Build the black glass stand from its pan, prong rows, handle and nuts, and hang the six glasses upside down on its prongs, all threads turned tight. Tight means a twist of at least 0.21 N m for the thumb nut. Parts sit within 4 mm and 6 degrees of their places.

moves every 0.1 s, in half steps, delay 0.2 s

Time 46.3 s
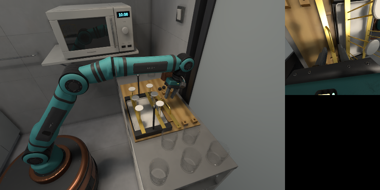C539 R539637408472596490410471468036

hold
hold
R496504501500500500497
R494512500500500500491
R490530499
R486544497500500500496
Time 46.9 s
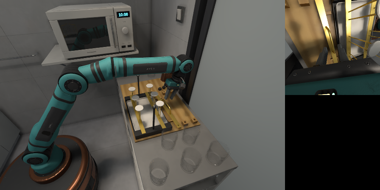C539 R539638408472596490410471468027

R485550495
R485544495
R489528496
R492514499
R496504501
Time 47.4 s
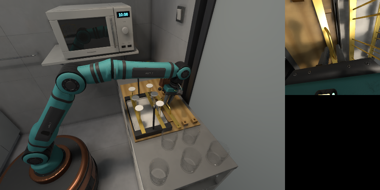C539 R537648407472596490410470468023

hold
hold
R497496501498500499477
hold
R497498501
hold
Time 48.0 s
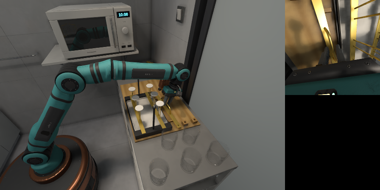C539 R536649407472596490410470468020

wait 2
R498488499
R500472500
R502432501
R503394503501500498500
R497364503501502496500
